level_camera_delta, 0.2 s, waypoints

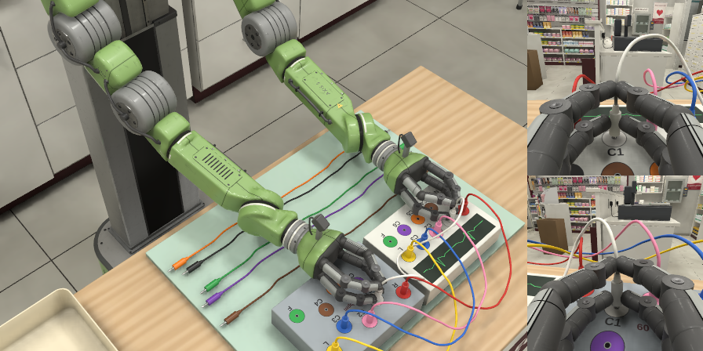R 180 988 625, 78 3 -62, -62 -3 -78, 0, tips 18 -4 148, 18 7 148, -18 12 147, -18 -10 147. L 339 980 797, 61 -1 -79, -79 0 -61, 0, tips 18 6 147, 18 -5 148, -18 -11 147, -18 11 147. Base. Camera 1082, -1 75 67, 100 1 0

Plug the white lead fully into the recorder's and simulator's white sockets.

R500505499500500501501t500506497i500490495m500492496r500509496 L500505500501500501500t500494497i500508495m500507497r500493497 B500500500
